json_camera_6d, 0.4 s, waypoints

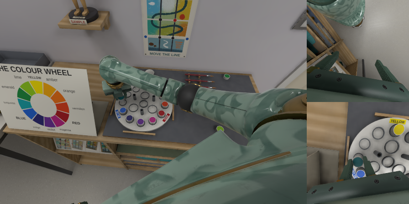R -155 -26 670, -5 43 90, 97 -21 15, 31. L -327 459 560, -3 49 87, -77 54 -33, 110. Base. Head -30 55. Camera 1427, 0 -57 -82
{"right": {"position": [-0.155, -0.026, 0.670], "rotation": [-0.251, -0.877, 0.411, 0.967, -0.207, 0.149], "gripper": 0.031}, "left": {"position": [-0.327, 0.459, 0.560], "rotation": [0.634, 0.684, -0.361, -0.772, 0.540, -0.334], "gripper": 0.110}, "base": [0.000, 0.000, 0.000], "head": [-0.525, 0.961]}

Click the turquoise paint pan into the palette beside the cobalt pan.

{"right": {"position": [-0.154, -0.021, 0.678], "rotation": [-0.248, -0.877, 0.412, 0.967, -0.201, 0.154], "gripper": 0.001}, "left": {"position": [-0.327, 0.459, 0.560], "rotation": [0.634, 0.684, -0.361, -0.772, 0.540, -0.334], "gripper": 0.110}, "base": [0.000, 0.000, 0.000], "head": [-0.523, 0.961]}
